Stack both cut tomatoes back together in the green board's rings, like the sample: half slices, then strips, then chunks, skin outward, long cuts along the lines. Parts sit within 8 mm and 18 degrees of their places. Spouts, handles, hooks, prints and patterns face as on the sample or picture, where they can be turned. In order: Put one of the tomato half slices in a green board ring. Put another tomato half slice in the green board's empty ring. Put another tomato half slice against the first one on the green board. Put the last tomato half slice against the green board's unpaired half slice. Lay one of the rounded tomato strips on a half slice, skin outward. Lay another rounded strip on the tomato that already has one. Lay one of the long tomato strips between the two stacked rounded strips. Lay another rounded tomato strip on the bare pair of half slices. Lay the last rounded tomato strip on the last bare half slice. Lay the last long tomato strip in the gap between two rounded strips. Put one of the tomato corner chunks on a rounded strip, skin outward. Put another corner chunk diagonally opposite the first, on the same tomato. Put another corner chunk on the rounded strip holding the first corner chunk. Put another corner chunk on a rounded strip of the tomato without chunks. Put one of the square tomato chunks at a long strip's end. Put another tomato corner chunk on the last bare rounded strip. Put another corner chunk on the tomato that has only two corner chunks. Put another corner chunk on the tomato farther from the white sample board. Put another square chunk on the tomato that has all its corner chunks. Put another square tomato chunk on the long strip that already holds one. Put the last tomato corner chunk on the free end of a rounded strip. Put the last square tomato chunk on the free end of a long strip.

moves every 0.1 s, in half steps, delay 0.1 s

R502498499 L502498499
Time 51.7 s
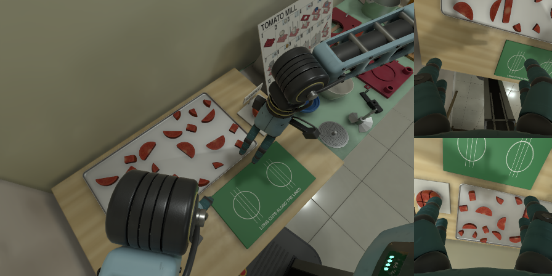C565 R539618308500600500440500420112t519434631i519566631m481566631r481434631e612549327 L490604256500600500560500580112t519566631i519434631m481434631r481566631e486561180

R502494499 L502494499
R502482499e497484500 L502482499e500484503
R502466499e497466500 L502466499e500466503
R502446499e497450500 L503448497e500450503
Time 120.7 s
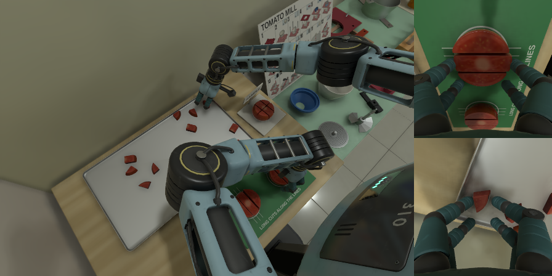C565 R500668370476597502463493407024t519480631i519520631m481520631r481480631e580586341 L562664295496600497564500423071t518543631i519456631m481462631r481538631e498582271

Rt500505500i500496500m500495500r500505500 Lt500503500i500497500m500496500r500504500
Rt500501500i500496500m500496500r500505500 Lt500505500i500495500m500494500r500506500
Rt500503499i500496499m500496499r500504499 L500496497t500506500i500494500m500491500r500509500
L500492497t500502500i500498500
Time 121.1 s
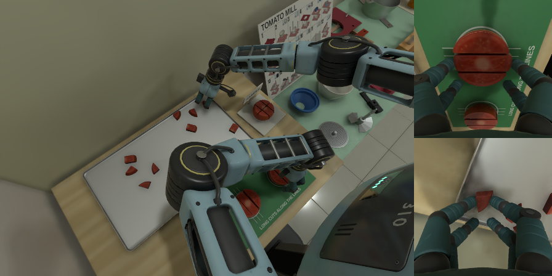C565 R500668370476597502463493407016t519485632i519517631m481514631r481486631e580586341 L562664295496600497565500424076t518546631i519454631m481459631r481540631e498582271

Rt500505498i500495498m500496498r500503498 L500476497
Ri500494498m500497499 L497462498i500502500r500503500
R502496497t500504499 L486456499500494500500t500499500
R502490497 L468460499500486500500
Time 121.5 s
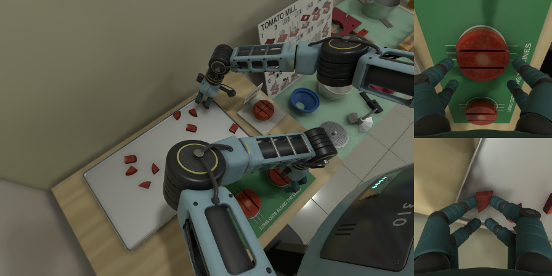C565 R500668370476597502463493407015t519485631i519516631m481510630r481490629e580586341 L562660295496600497565500424081t518548631i519451631m481453631r481547631e497581271

R502476497 L440470500500474500500
R504460495501498498500 L413478500502462501500
R512440484502486497500 L391486499500452503500
R528428469505472494500 L381492499500448503500
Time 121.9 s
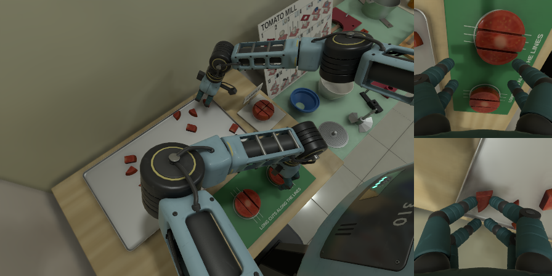C565 R501664370477597502464493407015t519485631i519516631m481509629r481490629e581585343 L552655295497600497576500435080t518548631i519452631m481453631r481548631e489577268

R556426442507446490500 L377496501500444503500
R583436417510422487500 L376498503500444503500
R603454397509402484500 L374500502498444503500
R614472386509390482500e580470529 L374500502499444504500
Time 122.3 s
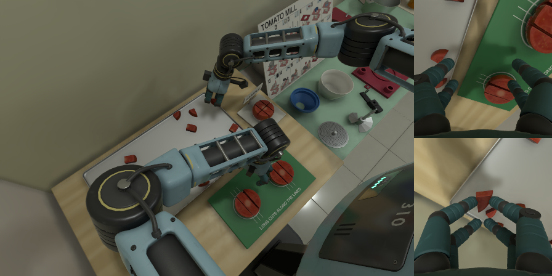C565 R510653361481598500494499400015t519485631i519516631m481509629r481490629e592579350 L532654296497600496592501461080t518548631i519452631m481453631r481548631e476574258

R618484381506386482500e569476521 L373504500499444504500
R619494379503384482500e565478516 L373508500500444503500
R620500378500382483500 L373512500500444503500
R620504378496382485500 L374514502499446504500
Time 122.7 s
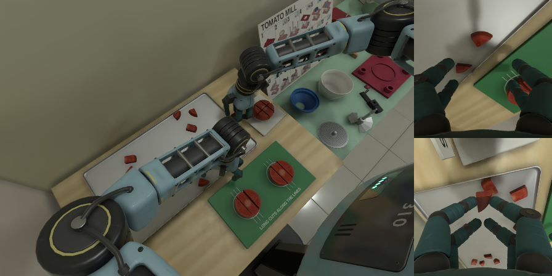C565 R529650342491600496554502416015t519485631i519516631m481509629r481490629e605575354 L511655296498600494600502492080t518548631i519452631m481453631r481548631e466572247

R620506378492382487500 L374518502499446504500
R619508379490382487500 L374520502499444504500
R619510379487382490500 L374520502501444506500
R619512379484382491500e518500499 L374518502501444506500
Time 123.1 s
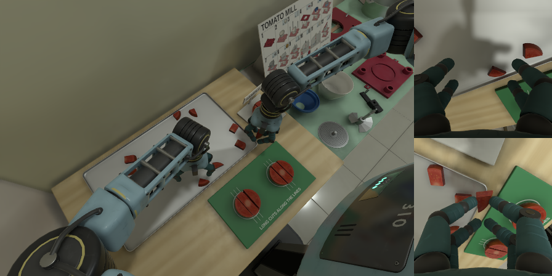C565 R548651322502600492594495467015t519485631i519516631m481509629r481490629e614574355 L490658297498600493597504524080t518548631i519452631m481453631r481548631e462572238

R617510382482386491500 L379514502501446506500
R609508389480392493500 L386512503499450504500
R593504407481410496500 L404508501499458504500
R574502428482430497500 L426504500499468504500
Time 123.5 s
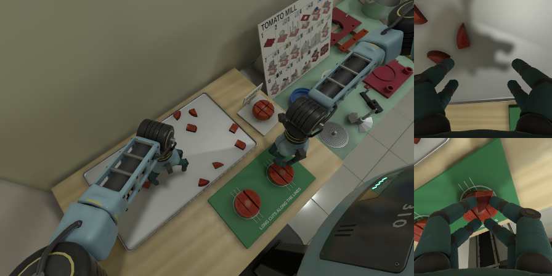C565 R565653306512599488597491523015t519485631i519516631m481509629r481490629e617574355 L472661297498600492587506549080t518548631i519452631m481453631r481548631e460573234

R546502454488458496500 L456500499
R525500476494478498500 L478498499500490503500
R510500490
hold
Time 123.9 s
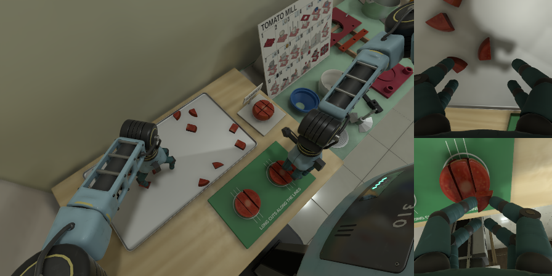C565 R574653296517597485585493552015t519485631i519516631m481509629r481490629e617576355 L462661298498600491579507561080t518548631i519452631m481453631r481548631e460574233

hold
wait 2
R501502498 L503502500500502500500t500493500i500507500m500506500r500494500
R501504498 Lt500487500i500513500m500512500r500488500
R500506500500498500500 L503504500500504500500t500487500i500513500m500512500r500488500
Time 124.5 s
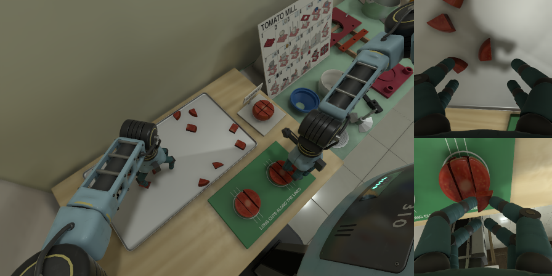C565 R574653296517597485585493553015t519485631i519516631m481509629r481490629e617576355 L462661298497600491579507561074t518545631i519455631m481455631r481546631e460573233

R500508500 L504504498t500488500i500512500m500512500r500488500
R500508500500496500500 L504504498t500488500i500512500m500512500r500488500
R501508498 L506506499502502501500t500488500i500512500m500512500r500488500
R501506498 L503514500t500490500i500512500m500512500r500488500
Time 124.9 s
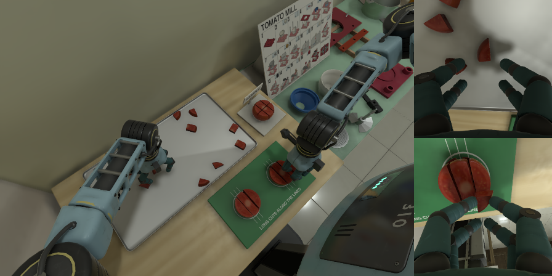C565 R574655296518597485584493554015t519485631i519516631m481509629r481490629e617576354 L463662298497600491580507560044t518529631i519469631m481469631r481531631e460574234

R501508498500498500500 L503522500t500497499i500505499m500505499r500495499
R501516498 L501528498t500497500i500504500m500504500r500496500
R503522500500498500500 L501528498t500497499i500503499m500504499r500496499
R503522500 L501524498i500504499m500505499r500495499
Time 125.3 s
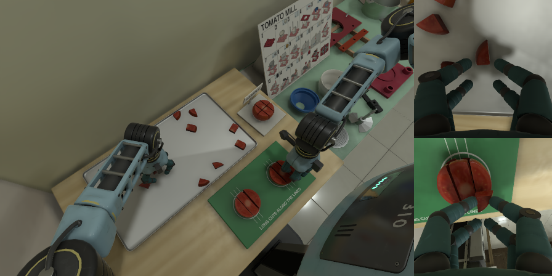C565 R574656296518597485583493555015t519485631i519516631m481509629r481490629e616577354 L463665298497600492580507559030t518523630i519477631m481476631r481524631e461575234

R501516498 L501516498t500499500i500502500m500502500r500498500
Lt500499500i500503500m500504499r500496499
Lt500500501i500501500m500501500r500499500
Lt500498500i500503500m500503500r500497500
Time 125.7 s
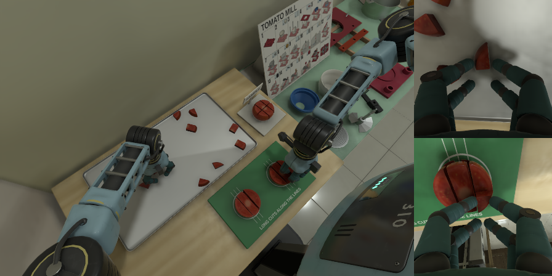C565 R574659296518597485583493555015t519485631i519516631m481509629r481490629e616578354 L463669298497600492580507559024t518520630i519480630m481481630r481520630e462577235

Lt500501501i500498501m500498501r500502501
Li500498501
hold
Rt500501500i500497499 Lt500495500i500504500m500504500r500496500
Rt500501500i500501500
Rt500498500i500502500m500502500r500498500 Lt500494500i500505500m500505500r500495500
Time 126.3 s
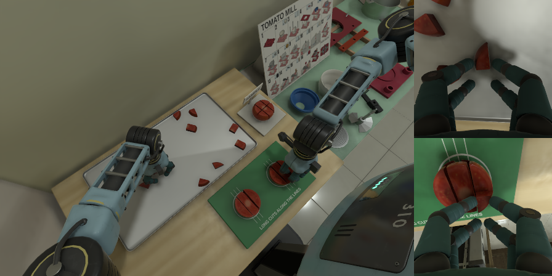C565 R574659296518597485583493555015t519485631i519516631m481509629r481490629e616578354 L463669298497600492580507559022t518519631i519481631m481481631r481519631e462577235

Rt500496500i500504500m500505500r500495500 Lt500495500i500505500m500505500r500495500
R501498498t500494500i500506500m500509501r500493501 Lt500500499i500499500m500505500r500495500
R501496498i500505500m500509501r500492501 Lt500497499i500504499m500502499r500498499
R501484498i500501500m500508501 Li500506498m500502499r500498499
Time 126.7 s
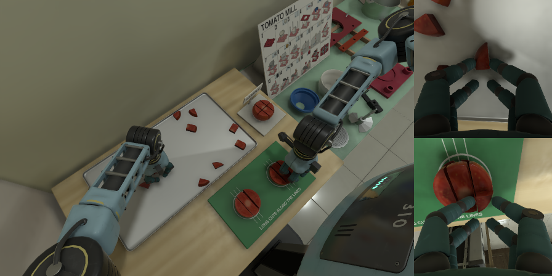C565 R574659296518597485583493555024t519481631i519521631m481514630r481485629e616578354 L463669298497600492580507559018t518516631i519482632m481487631r481513631e462577235

R501468498r500495501 Lt500496499m500502499r500498499
R495458506503506500500r500497501 L501498498
R487456518507518500500 L501494498
R470464537513540500500 L501484498
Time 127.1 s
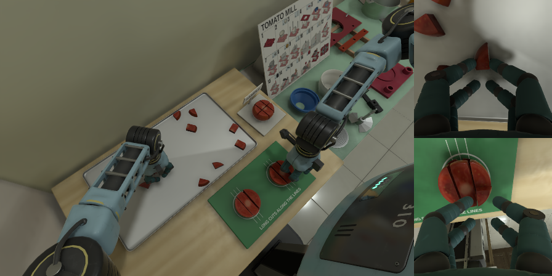C565 R574655297518597485583493555026t519479631i519521631m481520631r481480630e617577354 L463669298497600492580507559016t518515631i519483631m481488630r481512630e462577235

R449474562520566503500e504476505 L501470498
R432482582525588503500 L511452498
R420490595528602506500 L530434497
R410494598527610510500 L559426494
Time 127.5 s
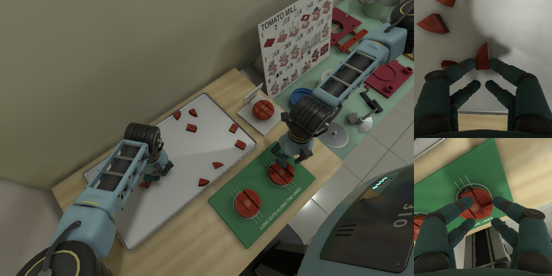C565 R565650308512599491598489518026t519479631i519521631m481520631r481480631e617573355 L463663298497600492580507560016t518515631i519483631m481489630r481511630e461575234

R407498598526614512500 L595430493498502499500
R404498596524614515500 L626446491
R401500593521616518500e463504500 L644462490498504499500
R396502590519616521500e457510498 L656478488
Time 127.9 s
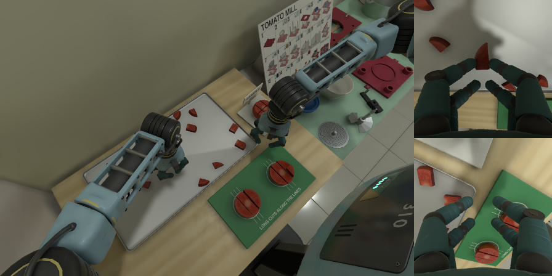C565 R550650324504600500589497455026t519479631i519521631m481520631r481480631e615573355 L479653297497600492581507559016t518515631i519483631m481489630r481511630e459570233

R394506586517616525500e450518493 L660490489498504499500
R392514582513614527500e448524489 L661498487
R391520581510614530500 L661502487498504499500
R389526577508614533500 L662504486
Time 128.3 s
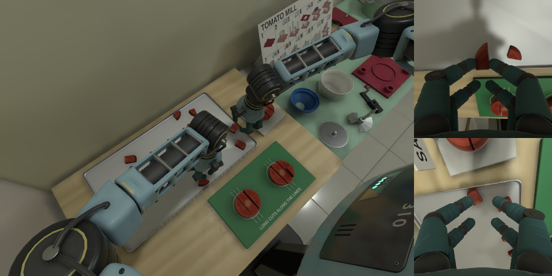C565 R532651339494599509543511410026t519479631i519521631m481520631r481480631e607576354 L504651296496600492582508557016t518515631i519483631m481489630r481511630e463572240

R386528573505614536500 L661506487500504497500
R383528568503614540500 L661508487500504497500
R381528564499612542500 L660510489501504498500
R380526561498608543500 L656510488501504498500
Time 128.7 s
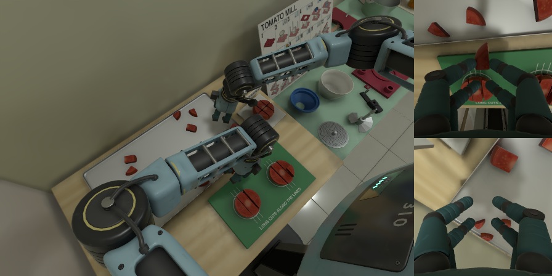C565 R515655350486597517486515402026t519479631i519521631m481520631r481480631e596582350 L527652294497600491583508555016t518515631i519483631m481489630r481511630e472577253

R381522556495604544500 L651508487
R394516546495592541500 L636506488501504498500
R412510535495576536500 L612502490
R439504522497554528500 L578500493
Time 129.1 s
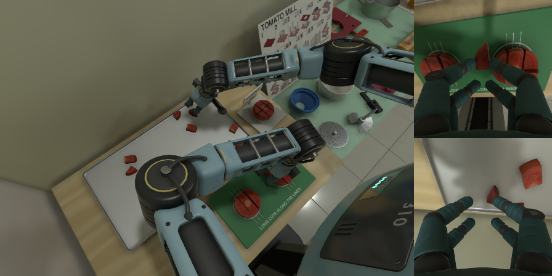C565 R494659361476593526427501432026t519479631i519521631m481520631r481480631e582587342 L554654293496600491584508553016t518515631i519483631m481489630r481511630e487582265

R466502509 L544498495
hold
hold
hold
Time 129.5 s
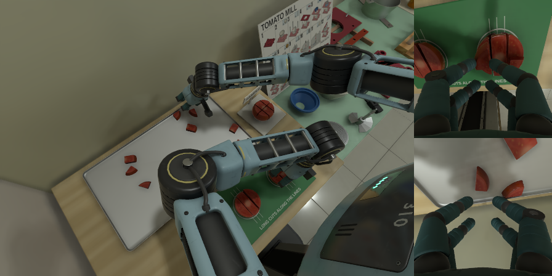C565 R488660363473591530416493446026t519479631i519521631m481521631r481480631e576588337 L562654292496600492584507553016t518515631i519483631m481489630r481511630e495584269

hold
R502514497 L500512497500502500500
R504530495502500501500 L501526496
R504538495 L501532496
R502534497 L500528497
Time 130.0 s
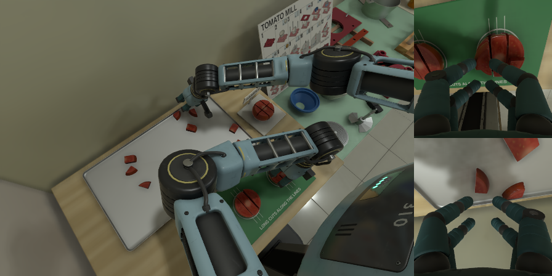C565 R488662363473591530416493446026t519479631i519521631m481521631r481480631e576589336 L562656292497600492585507553016t518515631i519483631m481489630r481511630e495585268

R501524496 L500520497
R502514497 L501514498
R502506497
R501502498
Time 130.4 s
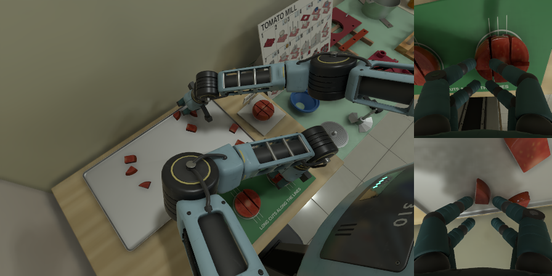C565 R488667363472591531416493446026t519479631i519521631m481521631r481480631e575591334 L562660292497600492585507552016t518515631i519483631m481489630r481511630e496586268

hold
hold
hold
R500498497500498500500t500506500i500495500m500495500r500504500 Lt500498500i500505499
Rm500491500 Lt500499500i500502500
